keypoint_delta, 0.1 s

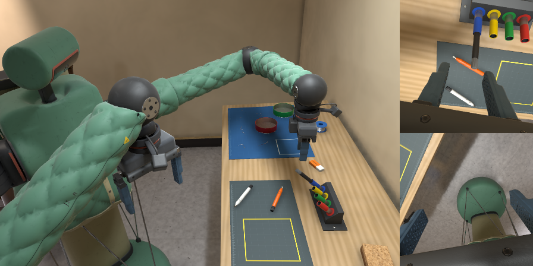R -134 429 459, 0 100 0, -75 0 -66, 110. L 264 574 747, -1 100 0, -16 0 -99, 45. Camera 759, -5 54 84, 100 9 0

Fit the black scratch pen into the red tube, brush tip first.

R501500499501499500501500500 L507524484507500500496500502
